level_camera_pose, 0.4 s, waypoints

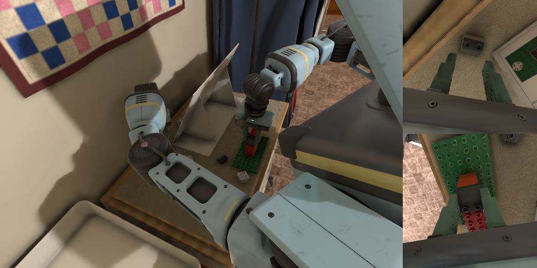R 139 563 553, 0 100 1, -90 0 44, 30. L -202 602 617, 2 100 0, 98 -2 17, 38. Base. Camera 668, -5 69 72, 100 7 0
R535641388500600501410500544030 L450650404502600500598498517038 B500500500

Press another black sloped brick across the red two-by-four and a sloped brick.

R535641388500600501410499545000 L450652407501600501599499517038
